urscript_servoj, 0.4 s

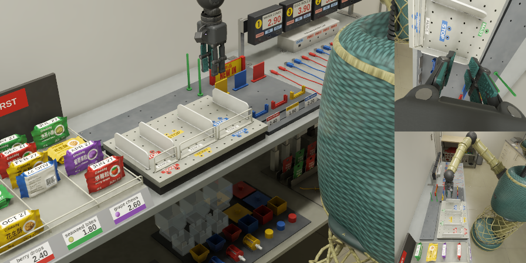R joints 129 26 52 109 -60 -64 -23, 673 -34 150, -1 0 -100, 100 -4 -1, 32. Torso joints 612. Camera -570 1155 975, 64 -57 -52, -68 -73 -4
servoj([2.2456, 0.4473, 0.9134, 1.9055, -1.0398, -1.1236, -0.4039])
rq_move(182)
set_torso([0.612])

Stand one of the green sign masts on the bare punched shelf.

servoj([2.1644, 0.4427, 0.9100, 1.6540, -1.0300, -1.2041, -0.6041])
